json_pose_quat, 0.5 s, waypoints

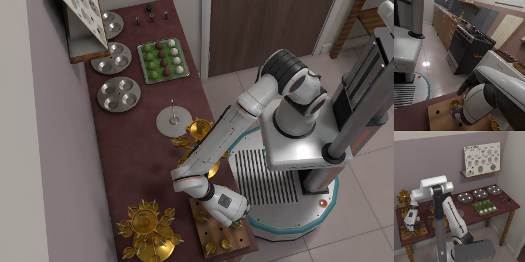R 345 335 65, -12 -13 -98, -84 54 3, 21, tips 21 37 177, 22 96 178, 9 62 105, -14 57 94, -30 56 84. Base. Camera 497 718 1358, -3 -47 -88, -100 7 0
{"arm": {"position": [0.345, 0.335, 0.065], "rotation": [0.085, 0.476, -0.875, 0.028], "gripper": 0.021, "thumb": [0.021, 0.037, 0.177], "index": [0.022, 0.096, 0.178], "middle": [0.009, 0.062, 0.105], "ring": [-0.014, 0.057, 0.094], "little": [-0.030, 0.056, 0.084]}, "base": [0.000, 0.000, 0.000]}

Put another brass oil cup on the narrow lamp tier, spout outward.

{"arm": {"position": [0.345, 0.335, 0.041], "rotation": [0.085, 0.472, -0.877, 0.026], "index": [0.021, 0.096, 0.178], "middle": [0.009, 0.062, 0.106], "ring": [-0.014, 0.058, 0.094], "little": [-0.030, 0.055, 0.084]}}
